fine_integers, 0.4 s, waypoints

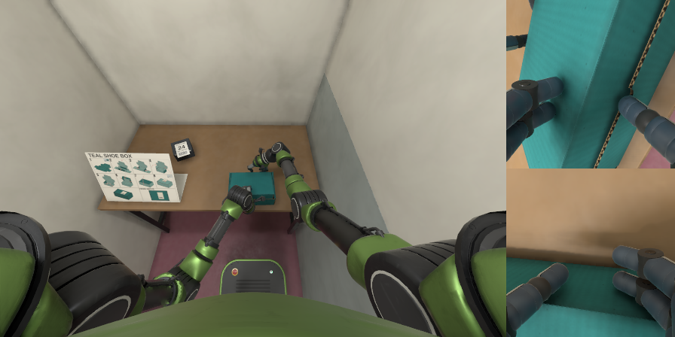R 649 -20 73, 13 20 -97, 14 -97 -19, 35, tips 0 -27 145, 12 26 146, -12 25 147. L 472 16 114, 68 -8 -73, -73 -24 -64, 47, tips 0 31 145, 12 -30 146, -12 -35 146. Base. Head 0 57. Camera 104 0 941, 54 0 -84, 0 -100 0
64934,-2032,7321,-29312,-1896,-2134,3503,0,-2673,14531,1151,2568,14640,-1152,2512,14664,47178,1631,11408,-20312,16399,-8670,4678,0,3140,14494,1152,-2951,14610,-1152,-3544,14647,0,0,0,-4,9960

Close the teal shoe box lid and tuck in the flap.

64974,-2045,7333,-29313,-1889,-2151,3529,0,-2664,14531,1152,2559,14630,-1152,2586,14640,46342,1650,7890,-20334,16418,-8659,5072,0,3448,14598,1151,-3400,14710,-1151,-3139,14664,2,18,3,-13,9961
